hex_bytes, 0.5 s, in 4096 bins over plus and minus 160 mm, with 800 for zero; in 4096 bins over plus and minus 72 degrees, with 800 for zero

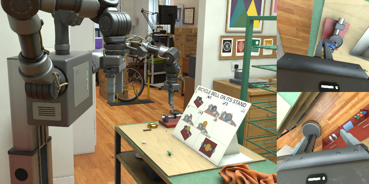R -67 224 985, 0 100 0, -14 0 -99, 110. L 201 484 1923, -1 100 0, 38 0 -92, 7. Base. Camera 1477, 0 22 98, 100 -2 0

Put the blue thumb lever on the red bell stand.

8008008008008008000008068078A5800800800FF9800800800
